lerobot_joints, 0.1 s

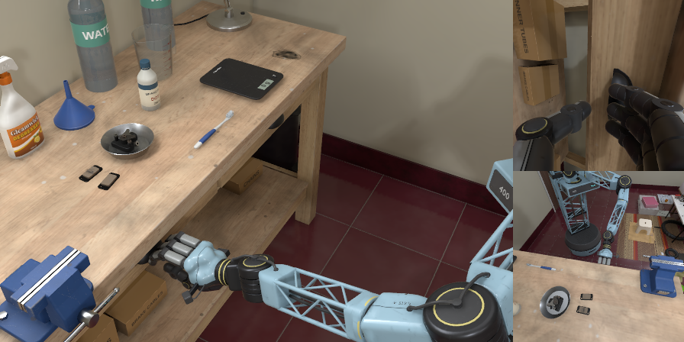R joints -38 98 -66 92 20 -12 75, 914 -251 747, 66 -67 -35, 25 -25 94, 22, tips 0 -23 176, 30 22 178, 0 22 179, -30 22 179. Torso joints 477. Camera 935 711 1823, -19 -74 -64, -97 25 0
{"j1.pos": -37.6, "j2.pos": 98.0, "j3.pos": -66.3, "j4.pos": 92.1, "j5.pos": 20.2, "j6.pos": -12.2, "j7.pos": 74.6, "grip.pos": 14, "thumb_x.pos": 0.0, "thumb_y.pos": -22.7, "thumb_z.pos": 175.7, "index_x.pos": 30.3, "index_y.pos": 22.4, "index_z.pos": 178.4, "middle_x.pos": 0.0, "middle_y.pos": 22.3, "middle_z.pos": 178.6, "ring_x.pos": -30.3, "ring_y.pos": 22.3, "ring_z.pos": 178.8, "t1.pos": 477.5}

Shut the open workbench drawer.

{"j1.pos": -36.2, "j2.pos": 98.1, "j3.pos": -66.6, "j4.pos": 90.6, "j5.pos": 20.0, "j6.pos": -12.1, "j7.pos": 74.3, "grip.pos": 17, "thumb_x.pos": 0.0, "thumb_y.pos": -22.8, "thumb_z.pos": 175.1, "index_x.pos": 30.3, "index_y.pos": 26.6, "index_z.pos": 180.3, "middle_x.pos": 0.0, "middle_y.pos": 25.6, "middle_z.pos": 180.3, "ring_x.pos": -30.3, "ring_y.pos": 26.2, "ring_z.pos": 179.5, "t1.pos": 477.5}
